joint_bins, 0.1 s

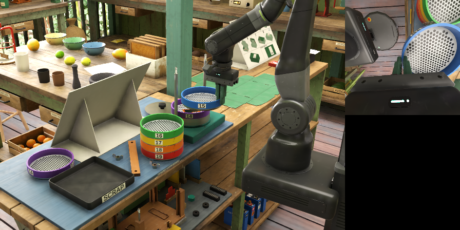R joints -3 9 118 -1 54 97, 340 -53 204, 0 -1 -100, 100 -7 0, 4. Torso joints 528. Camera -261 1218 796, 49 -77 -42, -84 -54 0

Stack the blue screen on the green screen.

112 128 125 128 131 144 1 128
